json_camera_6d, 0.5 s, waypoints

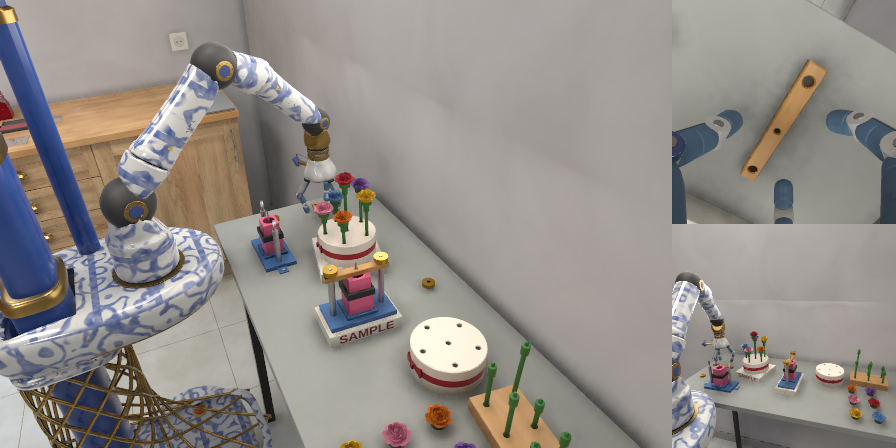R -38 -55 1407, 6 85 52, 94 -22 25, 77, tips 0 -46 147, 40 24 147, -41 23 146. Base. Camera 735, -5 -85 -53
{"arm": {"position": [-0.038, -0.055, 1.407], "rotation": [-0.323, -0.479, 0.816, 0.945, -0.217, 0.246], "gripper": 0.077, "thumb": [0.000, -0.046, 0.147], "index": [0.040, 0.024, 0.147], "middle": [-0.041, 0.023, 0.146]}, "base": [0.000, 0.000, 0.000]}

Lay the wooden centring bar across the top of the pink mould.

{"arm": {"position": [-0.039, -0.046, 1.411], "rotation": [-0.322, -0.479, 0.816, 0.945, -0.217, 0.246], "gripper": 0.048, "thumb": [0.000, -0.030, 0.147], "index": [0.028, 0.016, 0.147], "middle": [-0.028, 0.016, 0.146]}, "base": [0.000, 0.000, 0.000]}
